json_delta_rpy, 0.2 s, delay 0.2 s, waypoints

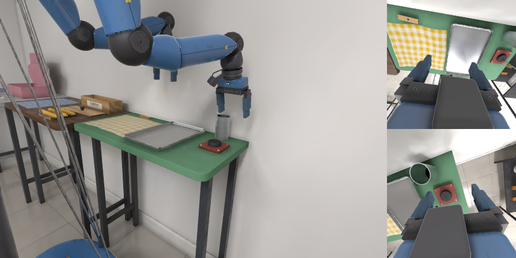R 534 -332 143, 25 -3 -97, -10 -100 1, 94. L 532 14 234, 0 0 -100, 0 -100 0, 94. Camera -129 -643 289, 77 56 -30, 60 -80 5

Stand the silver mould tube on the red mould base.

{"right": {"position": {"x": 46.3, "y": 65.2, "z": -8.6}, "rotation": {"roll": 0.0, "pitch": -3.1, "yaw": -0.5}}, "left": {"position": {"x": 0.2, "y": 0.1, "z": 0.0}}}
